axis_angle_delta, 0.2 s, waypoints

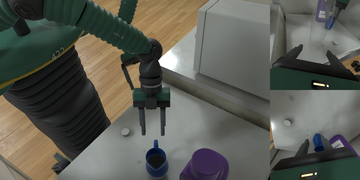R 564 15 113, 20 -37 -91, 86 51 -2, 50. L 394 209 85, 67 -44 -60, -55 -83 0, 100. Camera 799 -276 695, -49 51 -71, 80 58 -14

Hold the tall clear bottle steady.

right position: 0.8 -0.1 -0.6; rotation: 0.42 -0.25 0.87 2.6
left position: 0.0 -0.2 -0.2; rotation: 0.13 0.98 -0.12 0.4
